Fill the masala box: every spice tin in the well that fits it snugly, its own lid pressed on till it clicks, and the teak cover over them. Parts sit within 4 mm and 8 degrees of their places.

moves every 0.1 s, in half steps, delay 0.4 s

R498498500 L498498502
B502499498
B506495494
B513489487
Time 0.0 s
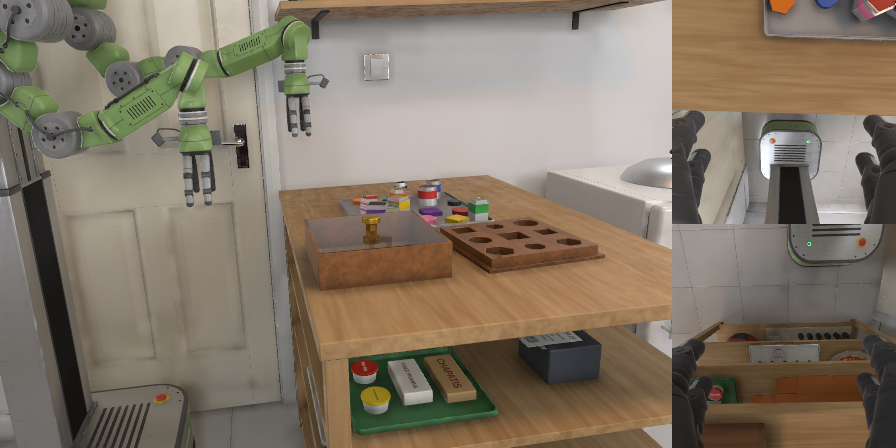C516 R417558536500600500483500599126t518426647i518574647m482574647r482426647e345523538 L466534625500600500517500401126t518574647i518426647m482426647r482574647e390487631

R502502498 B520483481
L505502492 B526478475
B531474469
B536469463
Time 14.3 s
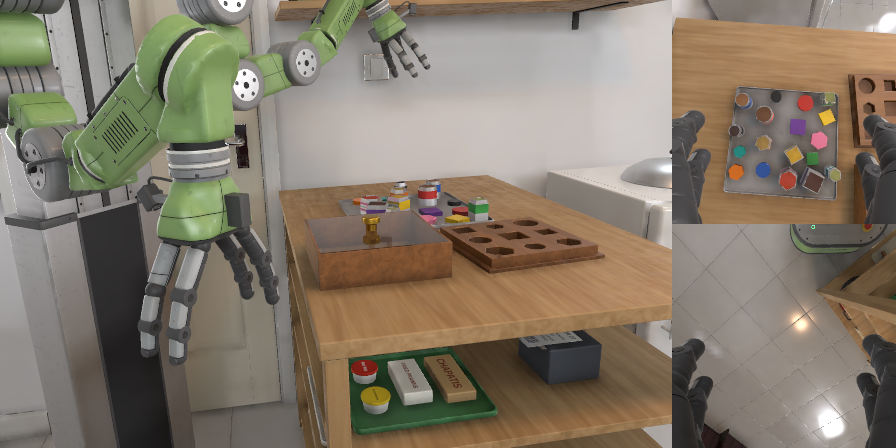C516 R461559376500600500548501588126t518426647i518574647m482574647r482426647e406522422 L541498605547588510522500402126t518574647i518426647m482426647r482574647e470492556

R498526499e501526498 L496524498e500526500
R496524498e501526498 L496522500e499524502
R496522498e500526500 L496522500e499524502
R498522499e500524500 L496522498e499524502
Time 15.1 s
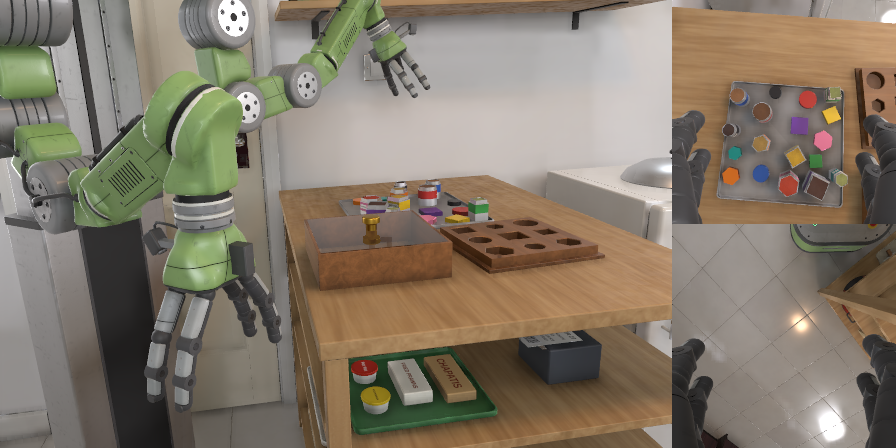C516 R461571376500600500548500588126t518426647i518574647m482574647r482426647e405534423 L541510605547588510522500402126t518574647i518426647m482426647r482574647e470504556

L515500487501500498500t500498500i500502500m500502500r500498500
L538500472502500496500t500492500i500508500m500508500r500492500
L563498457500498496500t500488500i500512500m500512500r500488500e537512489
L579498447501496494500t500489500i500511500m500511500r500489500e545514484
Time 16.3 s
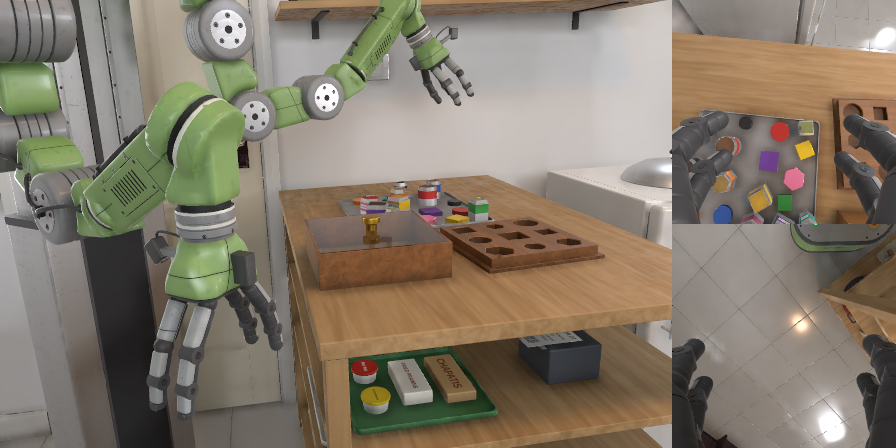C516 R461573376500600500548501588126t518426647i518574647m482574647r482426647e406536422 L565514589552585513524500403095t518557647i518446647m482446647r482554647e483511549

L515608487499500497500t500491500i500505500m500505500r500495500
L513606486500498496500t500492500i500505500m500505500r500495500
L512602488t500489500i500503500m500503500r500497500
L512596488t500491499i500516497m500516497r500484497
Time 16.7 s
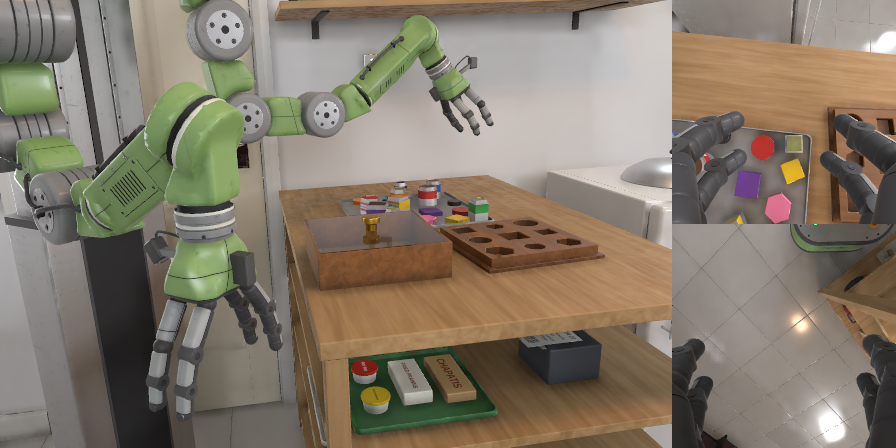C516 R461573376500600500548500588126t518426647i518574647m482574647r482426647e406536422 L577531582554583514525500403074t518549647i518459647m482459647r482541647e483520544

L511572492t500499500i500502500m500502500r500498500
L505550494501500498500t500496499i500503499m500503499r500497499
L501522498t500499500i500494501m500494501r500506501
L496506498
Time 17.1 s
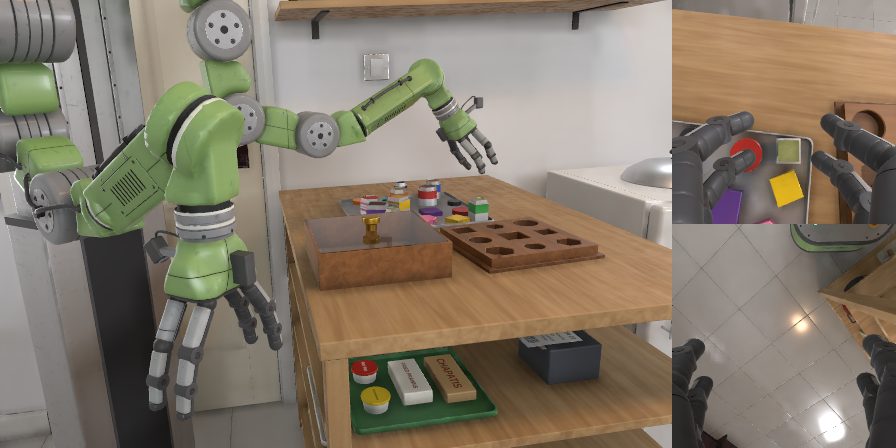C516 R461573376500600500548500588126t518426647i518574647m482574647r482426647e406536422 L581557579555582515526500404052t518536647i518468647m482468647r482532647e479530541

hold
hold
hold
hold
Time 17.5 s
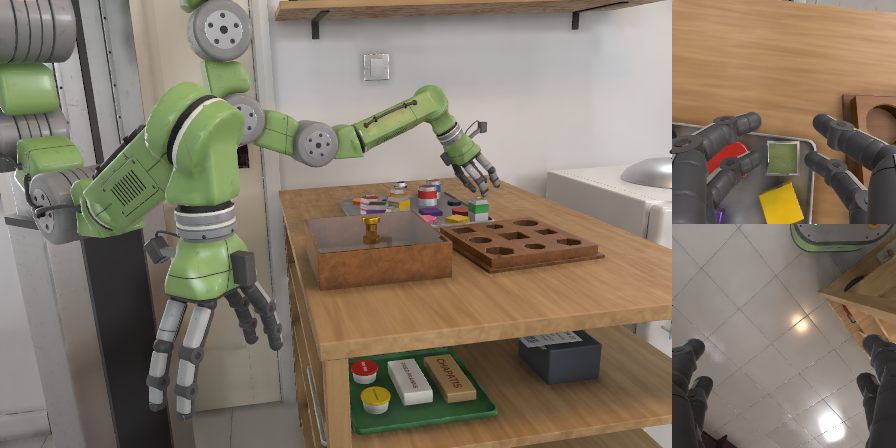C516 R461573376500600500548500588126t518426647i518574647m482574647r482426647e406536422 L583569578555582515526500404042t518531646i518473646m482473646r482527646e478534540

L498516499
L500534500
L498538499
L497530501
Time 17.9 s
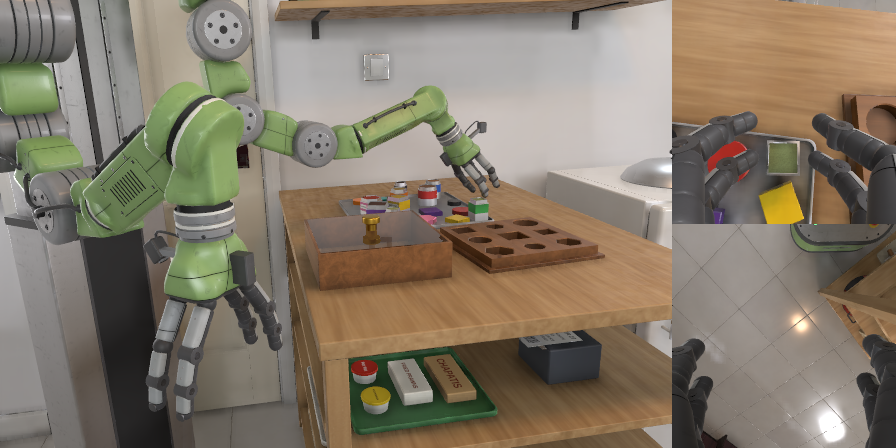C516 R461573376500600500548500588126t518426647i518574647m482574647r482426647e406536422 L583569578555582515526500404045t518531646i518470647m482470647r482530647e478534539

L496516500
hold
hold
Lt500497500i500503500m500503500r500497500
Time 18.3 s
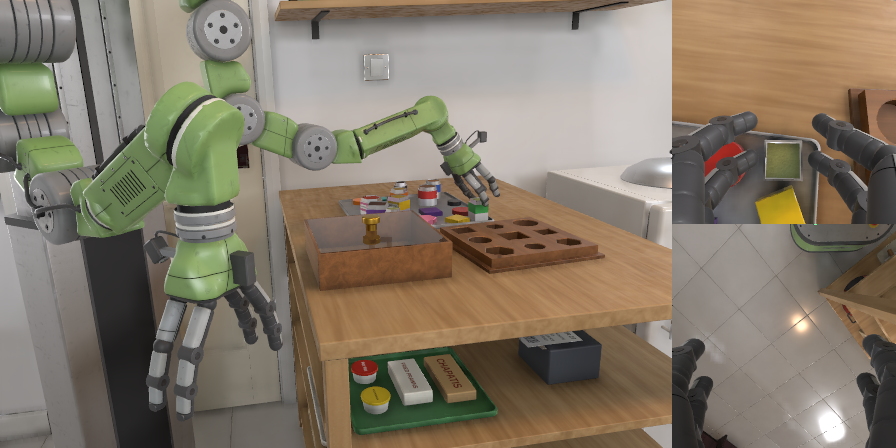C516 R461573376500600500548500588126t518426647i518574647m482574647r482426647e406536422 L583576578555582515526500404045t518531646i518470647m482470647r482530647e478535539

L498498499t500495500i500505500m500505500r500495500
Li500505500m500505500r500495500
Lt500495500i500505500m500505500r500495500
Lt500495500i500505500m500505500r500495500
Lt500492497i500513496m500513496r500487496
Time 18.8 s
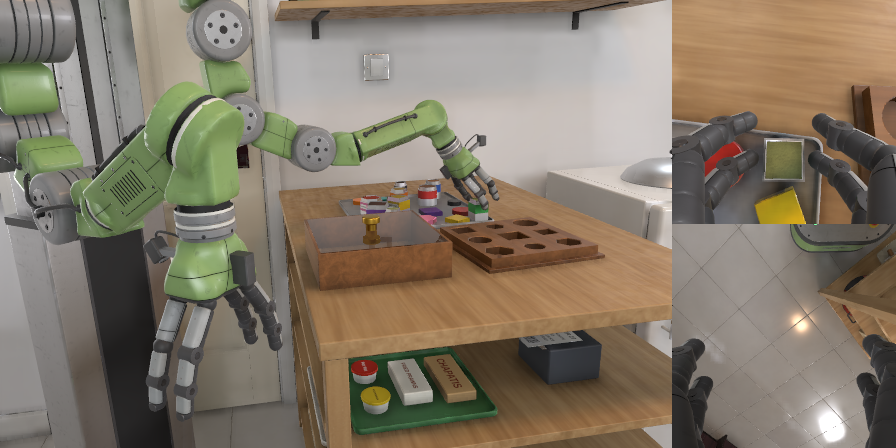C516 R461573376500600500548500588126t518426647i518574647m482574647r482426647e406536422 L583577578555582515526500404044t518530646i518470647m482470647r482530647e477536539

Lt500482493i500528488m500529488r500471488
Lt500477489i500534482m500538481r500462481
L499494497t500487494i500519490m500532485r500468485
L503476488t500513506i500481509m500502501r500498501
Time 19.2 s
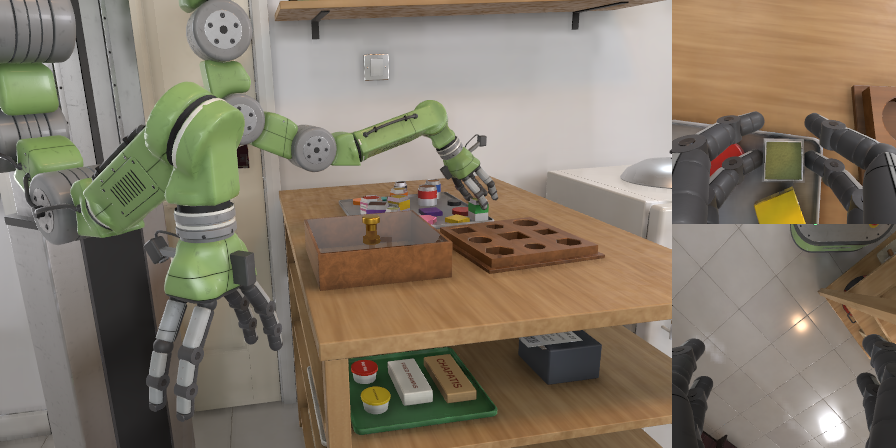C516 R461573376500600500548500588126t518426647i518574647m482574647r482426647e406536422 L583578578555582515526500404031t518523646i518476647m482475647r482525647e477536539

L510458474i500479509
L524456445
L538462418500502500500i500492502
L544472401t500501500m500505499r500495499
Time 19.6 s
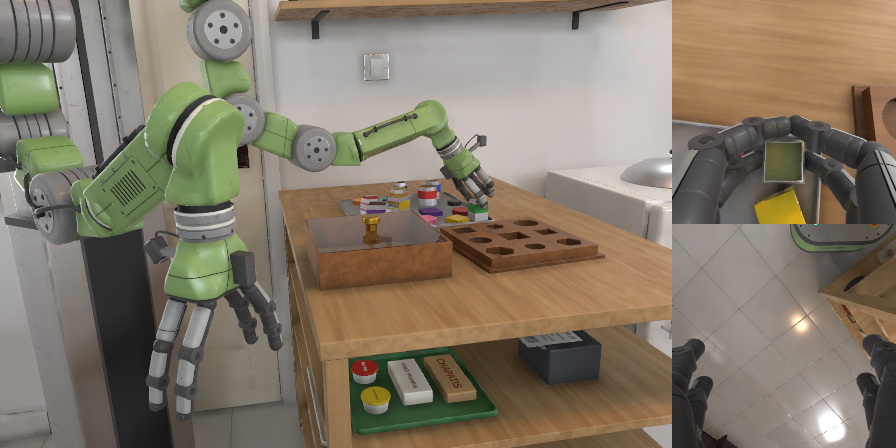C516 R461573376500600500548500588126t518426647i518574647m482574647r482426647e406536422 L583578578555582515526500404000t518509641i518498638m482477646r482523646e478536539

L548480397500502500500
L548486397m500506498r500494498
L547490398t500502500i500498500m500505498r500496498
L546496402r500495498
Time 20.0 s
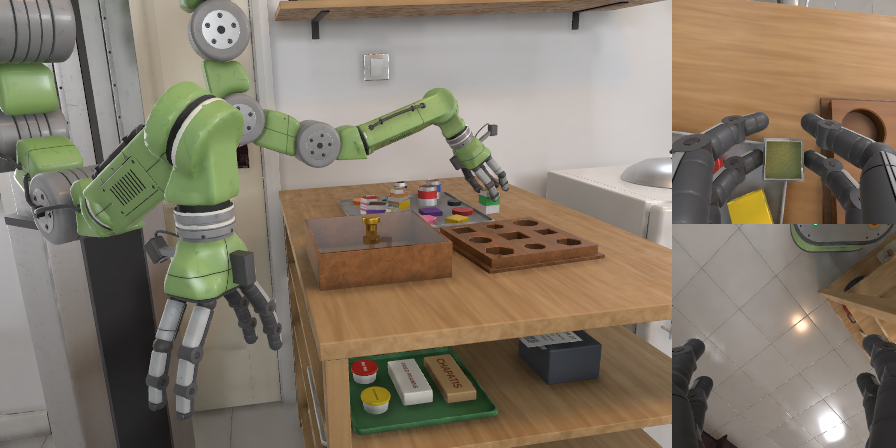C516 R461573376500600500548501588126t518426647i518574647m482574647r482426647e406536422 L589570567555582515526500403027t518521647i518479647m482475648r482525648e481533536

L543498407501502498500
L531502426
L520504450498502499500m500505498
L508502475
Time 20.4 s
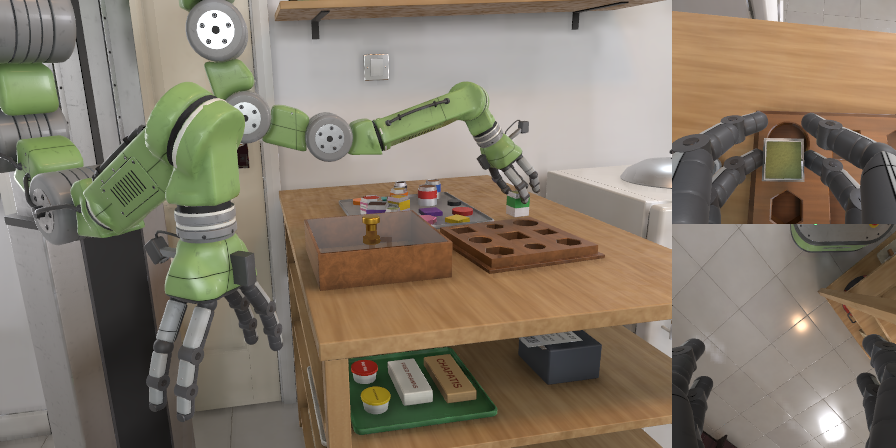C516 R461573376500600500548501588126t518426647i518574647m482574647r482426647e406536422 L599567545555582515525500403028t518522647i518478647m482476647r482524647e489528528

Lr500494498
hold
Lm500506499
hold
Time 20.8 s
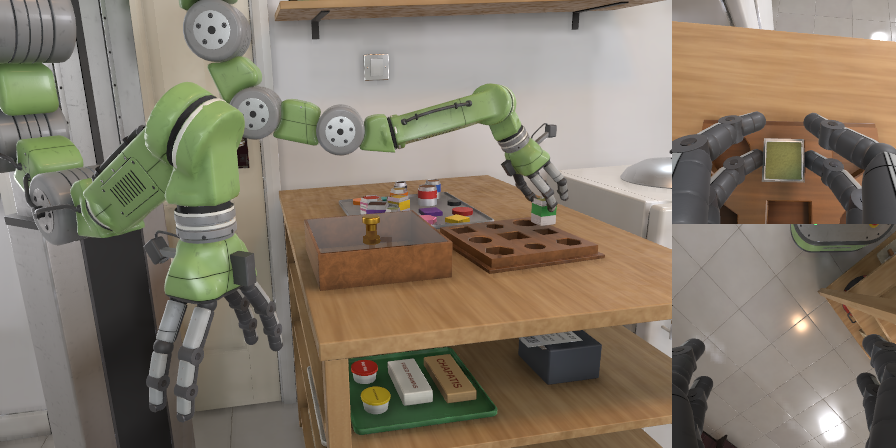C516 R461573376500600500548500588126t518426647i518574647m482574647r482426647e406536422 L607568529556582514525500403031t518523647i518477647m482476647r482524647e495525522

hold
L499498502
Lm500507498r500494498
hold
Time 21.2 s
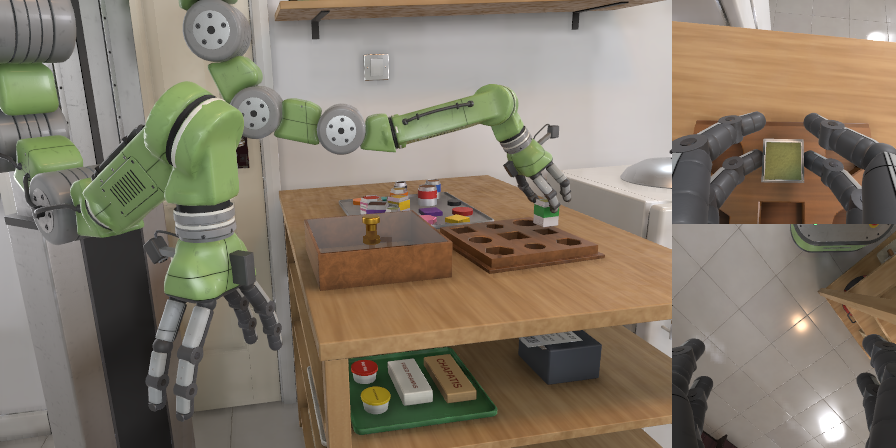C516 R461573376500600500548500588126t518426647i518574647m482574647r482426647e406536422 L607568528556582514524500403031t518523647i518477647m482476646r482524646e495525521

hold
L498508499m500507498r500493499
L498520499
L498522499500498500500m500508498
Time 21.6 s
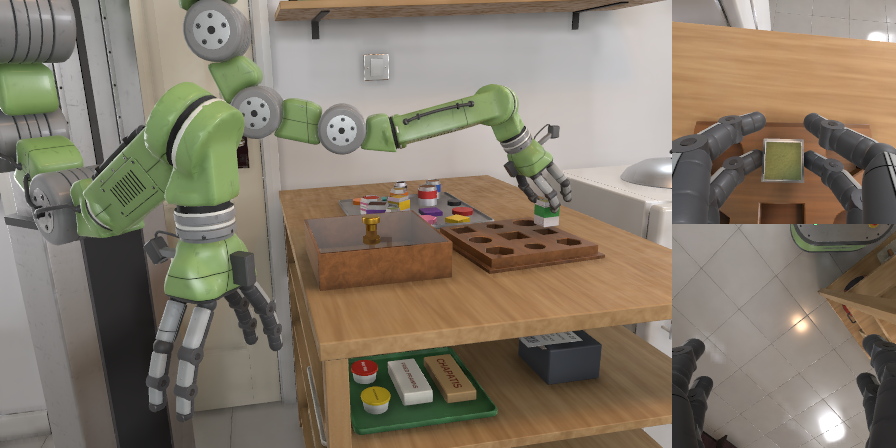C516 R461573376500600500548500588126t518426647i518574647m482574647r482426647e406536422 L608568529556582514524500403031t518523647i518477647m482476647r482524646e496524521

L498516499
L498512499
L496512500t500503500i500497500m500504499r500496499
Lt500509500i500491500m500498499r500502499
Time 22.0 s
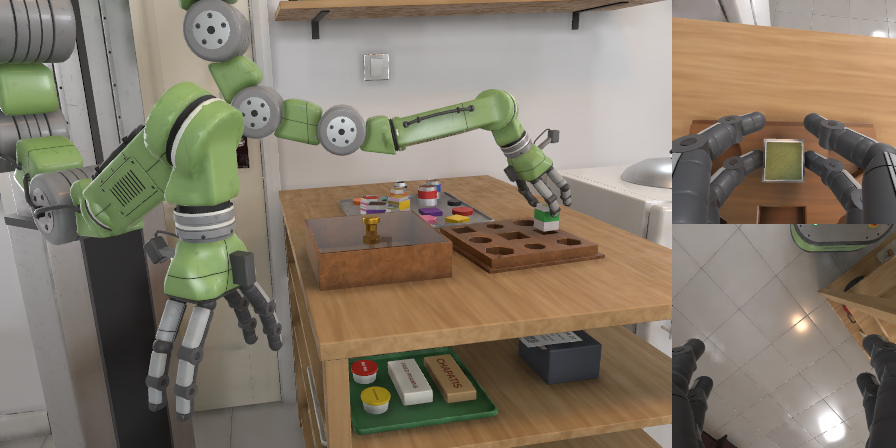C516 R461573376500600500548500588126t518426647i518574647m482574647r482426647e406536422 L608571529556582514524500403031t518523647i518477647m482476646r482524647e496525521

L497506501t500509500i500491500m500495499r500505499
Lm500494500r500506499
Lm500493501r500506500
hold
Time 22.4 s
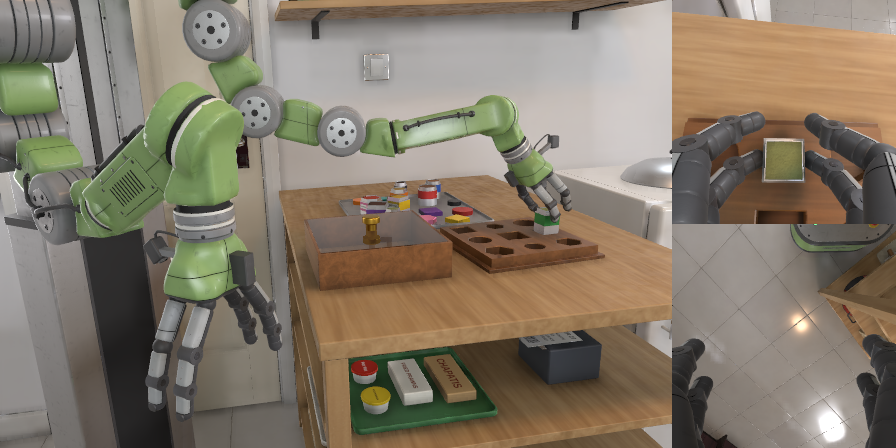C516 R461573376500600500548500588126t518426647i518574647m482574647r482426647e406536422 L608574528556582514525500403034t518525647i518475647m482476646r482525647e496526521

L496494500r500503501
L496478500
L498462499t500497500i500503500m500503500r500498500
L498456499t500492500i500509500m500509500r500491500
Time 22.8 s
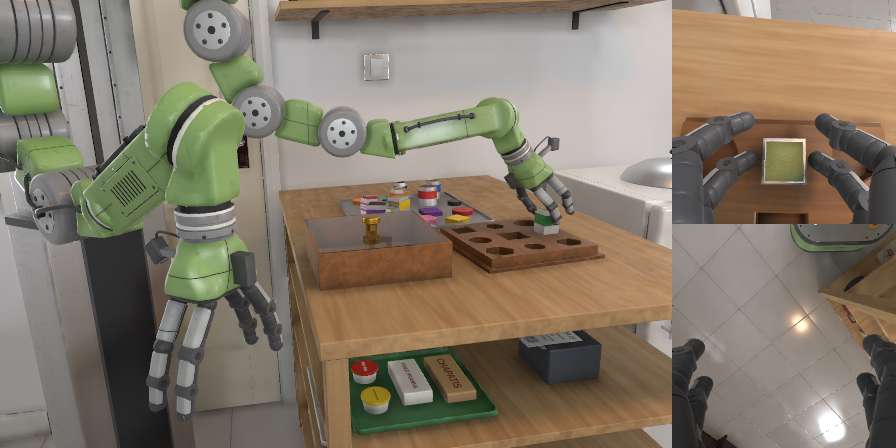C516 R461573376500600500548500588126t518426647i518574647m482574647r482426647e406536422 L608574529555582514525500403049t518533647i518468647m482470646r482530646e496526521

L498462499t500488500i500512500m500512500r500488500
L497476501t500488500i500512500m500512500r500488500
Lt500488500i500512500m500512500r500488500
Lt500495499i500507498m500507498r500493498
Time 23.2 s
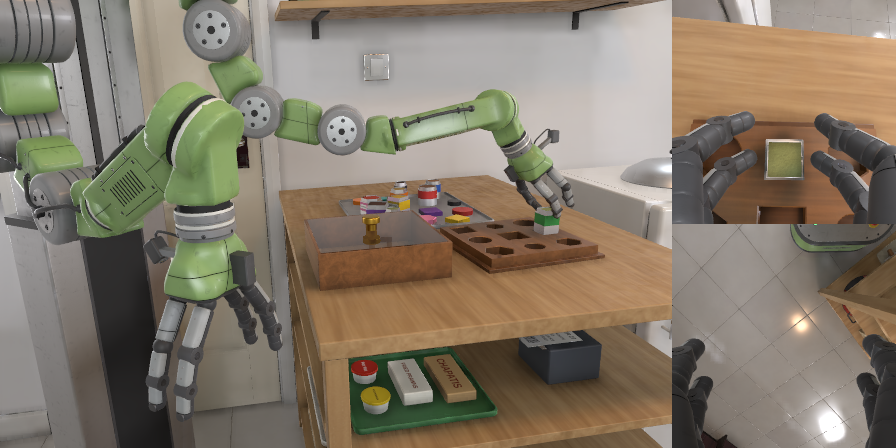C516 R461573376500600500548500588126t518426647i518574647m482574647r482426647e406536422 L608569529556582514525500403047t518531647i518469647m482469647r482532647e496525521

L498498499t500484494i500524490m500524490r500476490
Lt500497500i500503500m500503500r500497500
Lt500492497i500511496m500511496r500489496
Lt500505503i500492505m500493504r500507504
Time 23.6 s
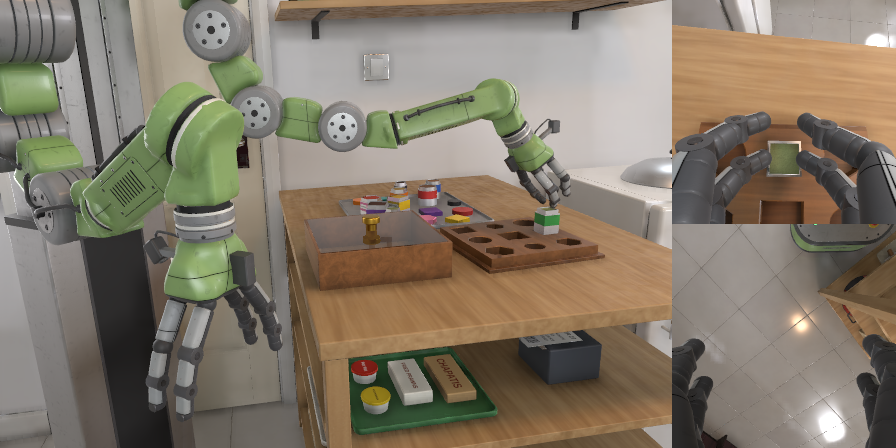C516 R461573376500600500548500588126t518426647i518574647m482574647r482426647e406536422 L608565529556582514525500403018t518516647i518483647m482483647r482517647e496523521

Lt500496499i500505499m500506498r500494498
Lt500504502i500494503m500494503r500505503
hold
hold
L497500501
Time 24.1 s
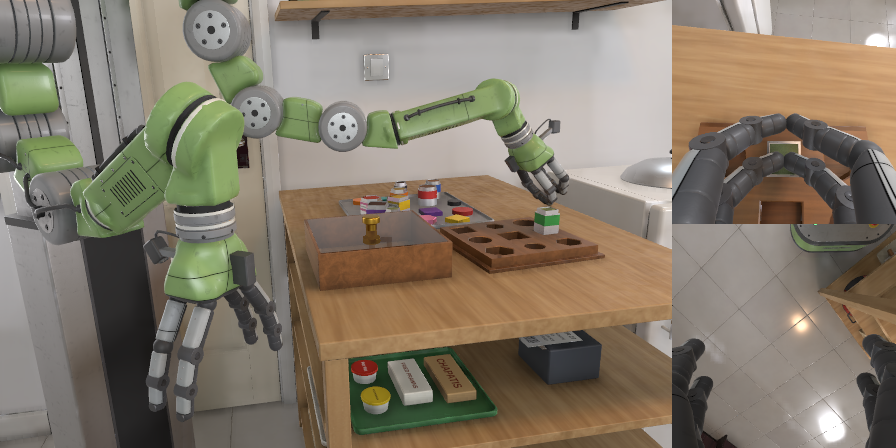C516 R461573376500600500548500588126t518426647i518574647m482574647r482426647e406536422 L608565529556582514525500403002t518510645i518492645m482492645r482509645e496523521

L496510498
L496520498
L496526500
L496536500
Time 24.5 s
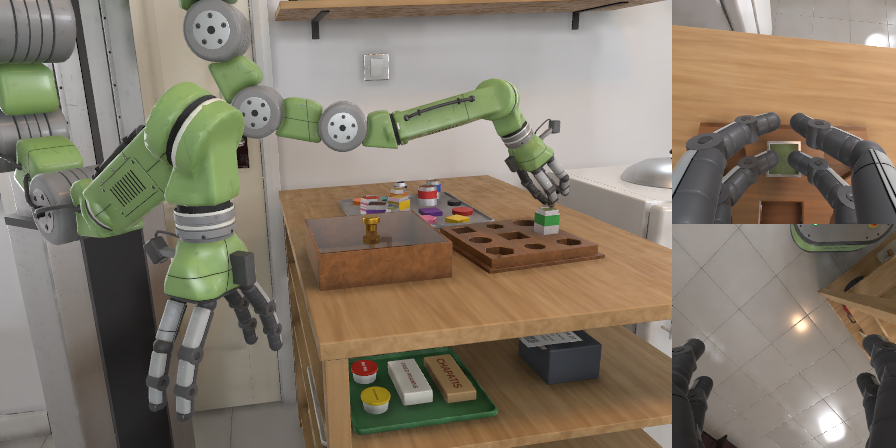C516 R461573376500600500548500588126t518426647i518574647m482574647r482426647e406536422 L608565529556582514525500403008t518512646i518489646m482488647r482512647e496523521

L496542500
L496546500
L496538500
Lm500500501r500502501
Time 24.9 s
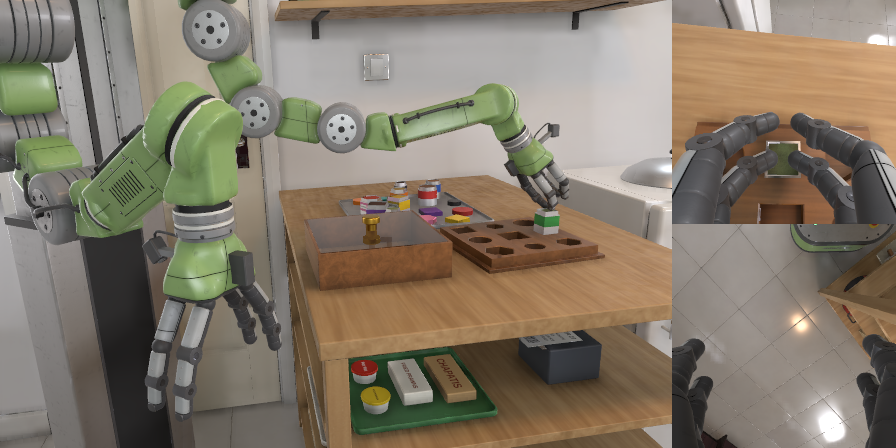C516 R461573376500600500548500588126t518426647i518574647m482574647r482426647e406536422 L608568529556581514525500403008t518513646i518488646m482487646r482512646e496524521

hold
hold
Lm500499502r500503502
hold
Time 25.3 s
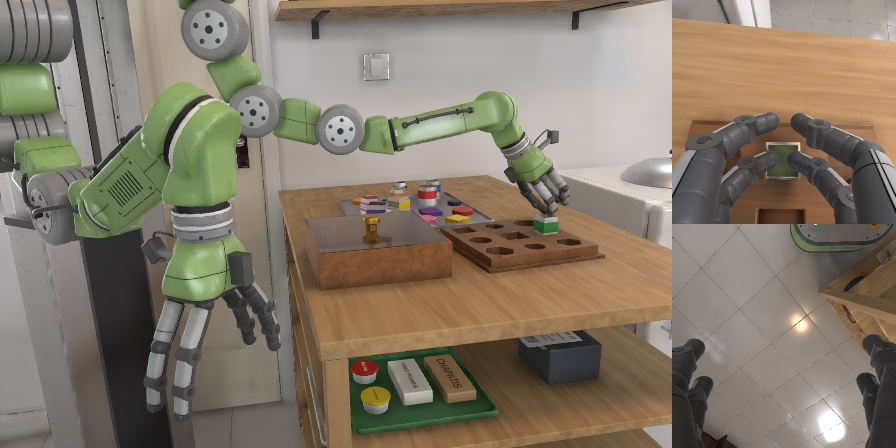C516 R461573376500600500548500588126t518426647i518574647m482574647r482426647e406536422 L608571528557581514525500403008t518513646i518488646m482488646r482511646e496525521

L496526503
L496510503m500498502r500503502
L498496504t500504500i500495500m500492502r500508502
L499484502t500510500i500489500m500484501r500515501
L494476504501502498500t500515500i500484500m500477500r500523500
L475476510501510498500t500513500i500486500m500485499r500515499
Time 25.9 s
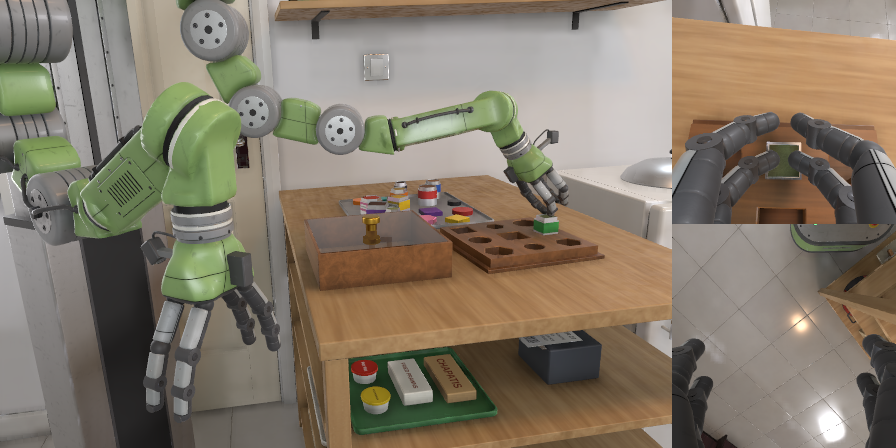C516 R461573376500600500548500588126t518426647i518574647m482574647r482426647e406536422 L608571528557581514525500403009t518513646i518488646m482489646r482512646e496525521

L454486517500516500500m500494499r500506499
L434492526500524500500r500499500e445538522
L422496533500532500500m500501500r500498500e432542525
L416498535500536500500e431538527
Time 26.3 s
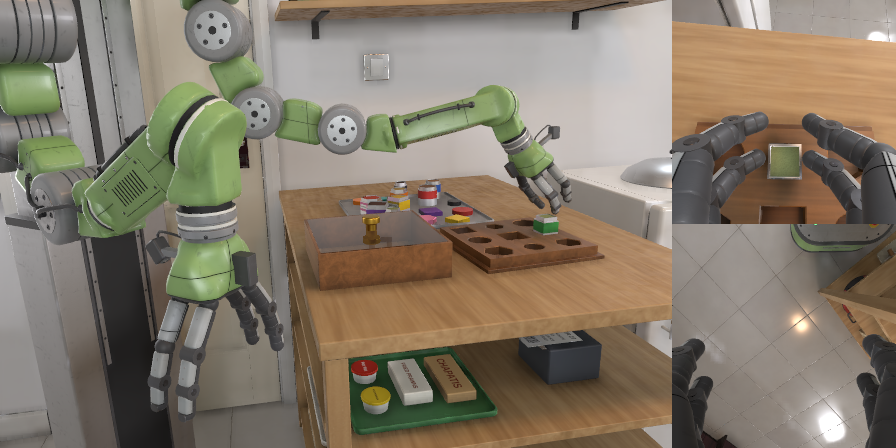C516 R462573376499600500548501588126t518426647i518574647m482574647r482426647e406536422 L607568529556582514523500403032t518525646i518476646m482472647r482529647e495524521

L415498537500536500500
L413500538499536502500
L411500537499536502500
L412500535499538502500
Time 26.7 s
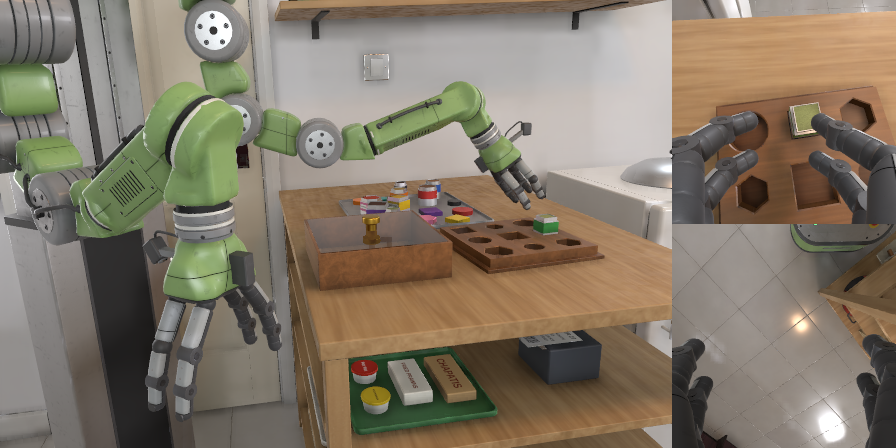C516 R461573376500600500548500588126t518426647i518574647m482574647r482426647e406536422 L593566534558581503504500400043t518530646i518470646m482470646r482531647e484532526

L412500535500538500500
L413500538500536500500
L413500538501536503500
L413500538501538503500
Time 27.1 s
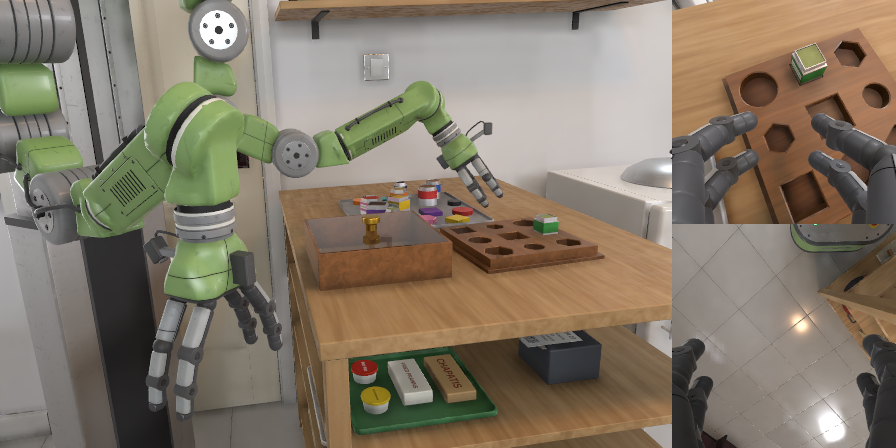C516 R461573376500600500548500588126t518426647i518574647m482574647r482426647e406536422 L575566542557582487478500402044t518530646i518470646m482470647r482530647e469537530

L411502537499538502500
L410504538499536502500
L413506538499536502500
L416508535499536502500e489494514
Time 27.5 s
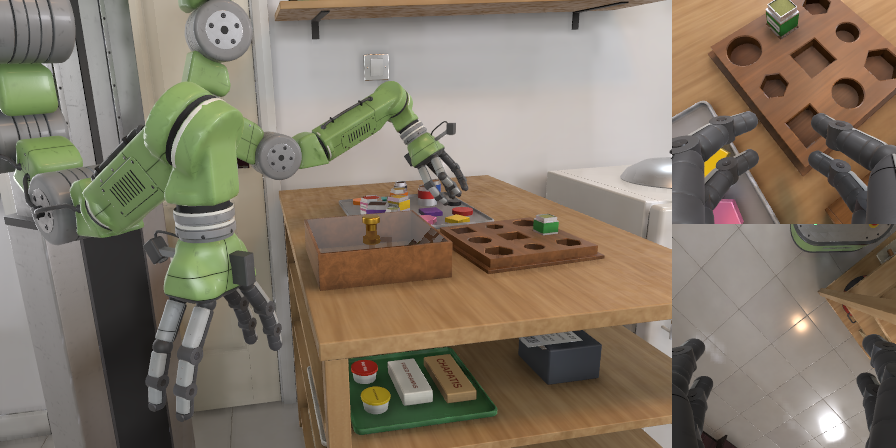C516 R461573376500600500548500588126t518426647i518574647m482574647r482426647e406536422 L556566549551582473453501412044t518530646i518470646m482470647r482530647e459538533

L427510531499532502500e491496514
L443510526499524502500
L463506517499516502500
L480504508
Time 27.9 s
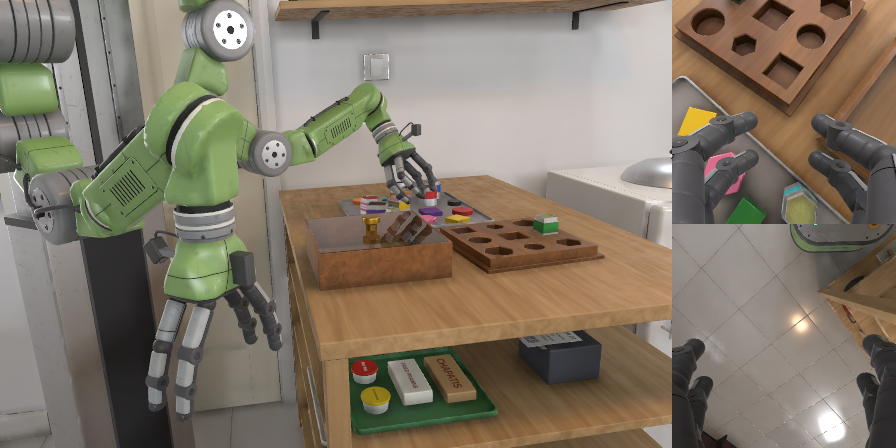C516 R461573376500600500548500588126t518426647i518574647m482574647r482426647e406536422 L538567556543581461432501427044t518530646i518470646m482470647r482530647e453537535

hold
hold
hold
L496506498502496501500
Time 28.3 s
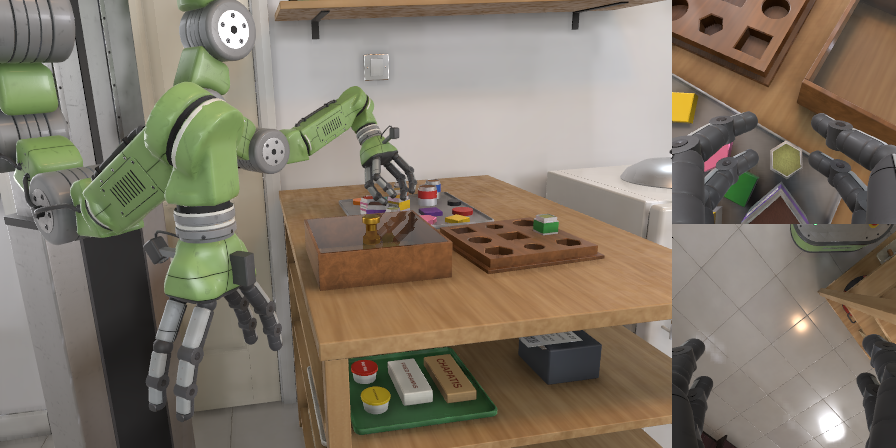C516 R461573376500600500548500588126t518426647i518574647m482574647r482426647e406536422 L527569561536581454421500439044t518530646i518470646m482470647r482530647e451536536

L495516496502492501500
L495526496500494500500
L497532496
L498528499
L497522501
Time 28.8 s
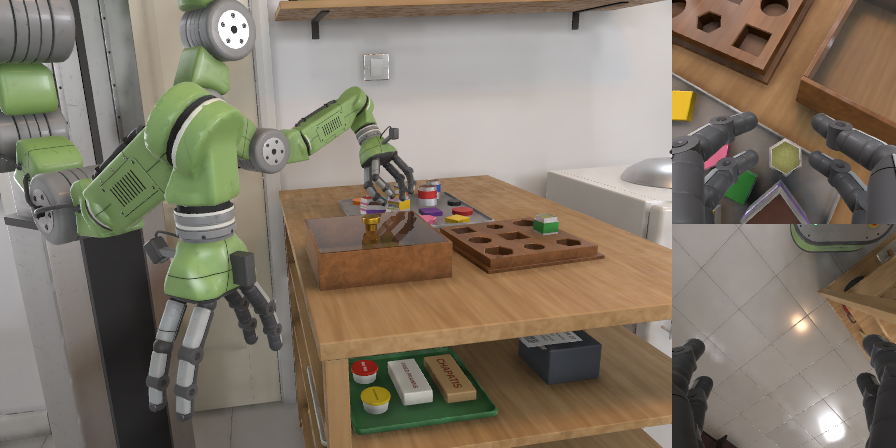C516 R461573376500600500548500588126t518426647i518574647m482574647r482426647e406536422 L527569561536582454421500438044t518530646i518470646m482470647r482530647e451536536

hold
L497502501
hold
Lt500498500i500502500m500503500r500497500
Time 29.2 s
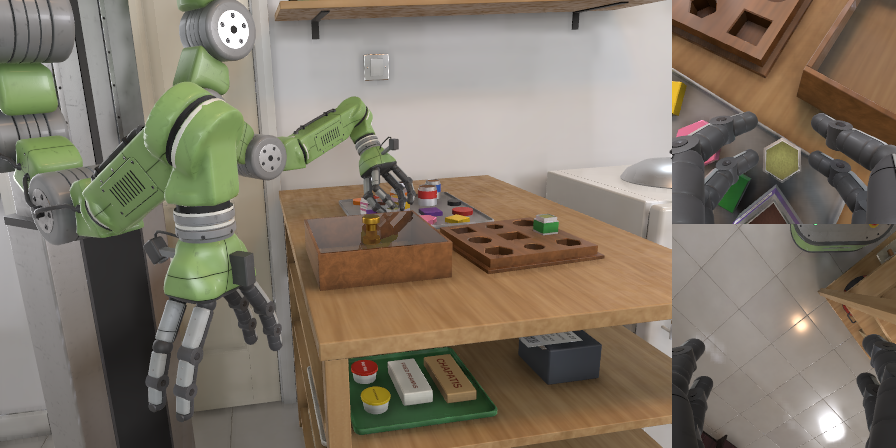C516 R461573376500600500548500588126t518426647i518574647m482574647r482426647e406536422 L527576560537582456423500436044t518530646i518470646m482470647r482530647e450539535

L498498499t500496500i500505500m500505500r500495500
Lt500496500r500495500
Lt500496500i500505500m500505500r500495500
Lt500496500i500504500m500505500r500495500
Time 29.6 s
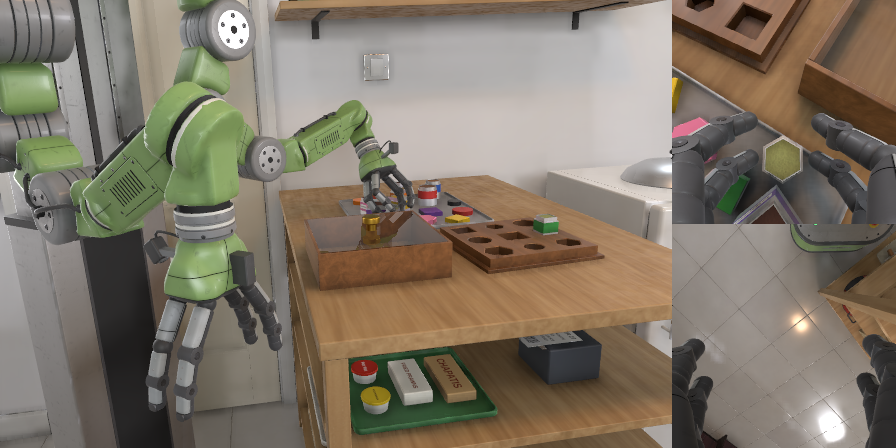C516 R461573376500600500548500588126t518426647i518574647m482574647r482426647e406536422 L527577560537582456423500436044t518530646i518470646m482470647r482530647e450540535

Lt500496500i500504500r500496500
Lt500492498i500512497m500512496r500487496
Lt500483493i500526489m500528488r500472488
L498496499t500477489i500533483m500537481r500463481
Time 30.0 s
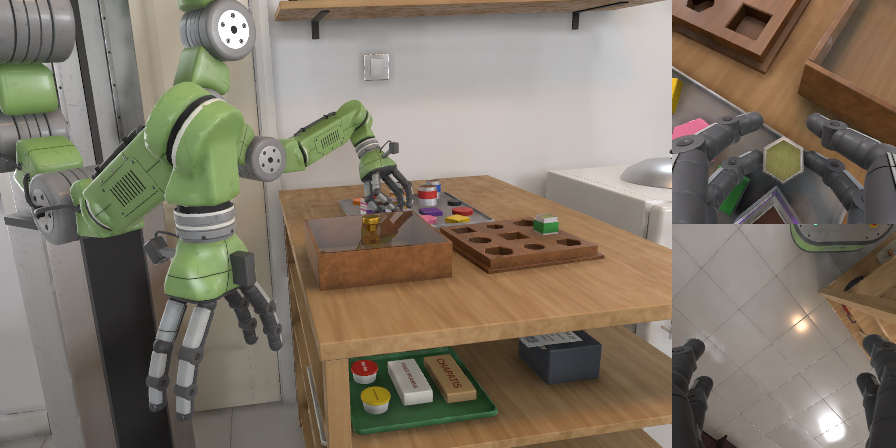C516 R461573376500600500548500588126t518426647i518574647m482574647r482426647e406536422 L527577560537582456423500436033t518525646i518475646m482475647r482525647e450540535

L506480496t500488494i500518491m500531486r500469486
L520462492500498500500t500512506i500482508m500502501r500498501
L546452483t500513506i500480508
L570452474500498500500t500511505i500483507
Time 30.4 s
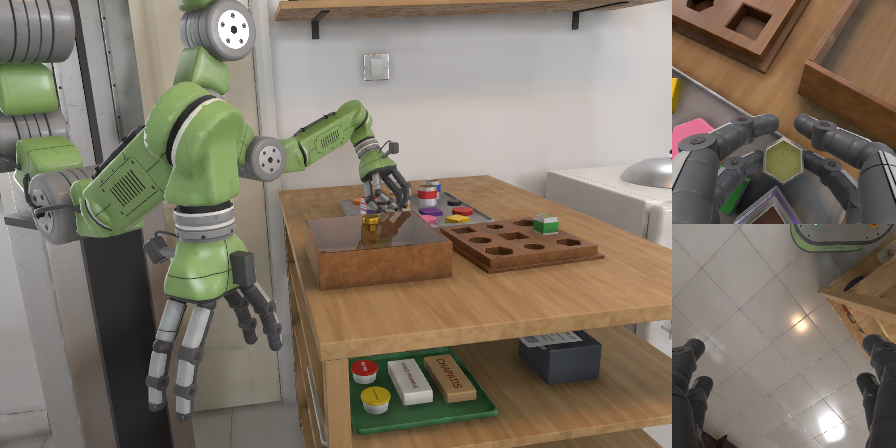C516 R461573376500600500548500588126t518426647i518574647m482574647r482426647e406536422 L527577560537582456423500436011t518515644i518488643m482477646r482523646e450540535

L586460469m500504500
L594468468499496497500m500505500r500495499
L594472466499496497500m500506499e558490513
L594474466501496498500t500502500i500498500m500504499r500496499
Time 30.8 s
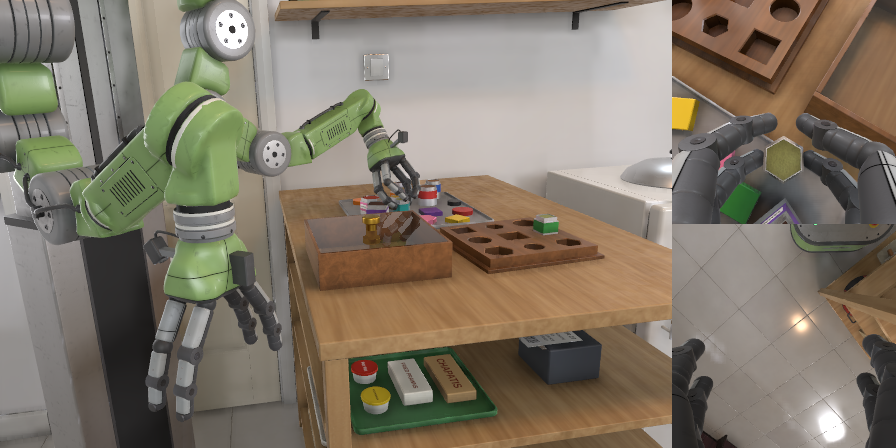C516 R461573376500600500548500588126t518426647i518574647m482574647r482426647e406536422 L534570557537582456424500435020t518519646i518483645m482476647r482524647e452537536

L595478464501496498500m500504498r500496498
L595482464
L592490467501496498500m500505498r500495498
L586494471501496498500m500505498
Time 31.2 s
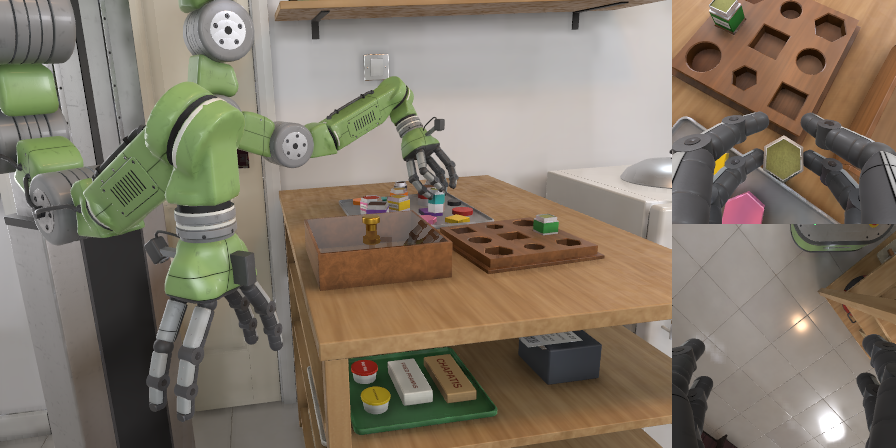C516 R461573376500600500548501588126t518426647i518574647m482574647r482426647e406537422 L554563550538582457425499434026t518521647i518479647m482476648r482524648e465533539

L565500476
L543502485m500505498
L519502494
Lr500494499
